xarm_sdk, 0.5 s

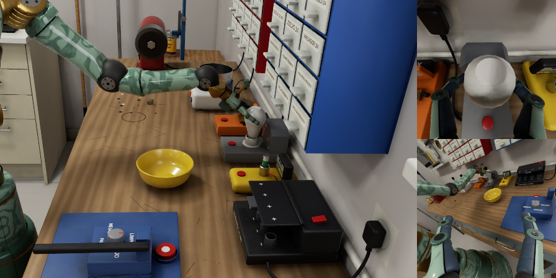R 338 -120 269, 16 95 -28, 91 -25 -32, 83, tips 0 -50 96, 0 49 97. L 487 548 118, 62 51 -59, 63 -77 0, 51, tips 0 34 97, 0 -28 97. Camera 1044 -373 585, -54 71 -45, 77 63 6
right.set_servo_cartesian([337.8, -120.1, 269.3, -131.6, -64.8, 29.1])
right.set_gripper_position(850)
right.move_thumb(0.0, -49.5, 96.5)
right.move_index(0.0, 49.0, 96.9)
left.set_servo_cartesian([487.5, 547.8, 118.5, -180.0, -53.7, 39.3])
left.set_gripper_position(525)
left.move_thumb(0.0, 33.8, 97.2)
left.move_index(0.0, -28.5, 97.0)

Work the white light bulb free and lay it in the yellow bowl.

right.set_servo_cartesian([337.7, -120.3, 269.3, -131.6, -64.9, 29.1])
left.set_servo_cartesian([485.0, 544.2, 138.8, -180.0, -53.7, 39.3])
left.set_gripper_position(354)
left.move_thumb(0.0, 14.1, 93.5)
left.move_index(0.0, -0.8, 88.8)
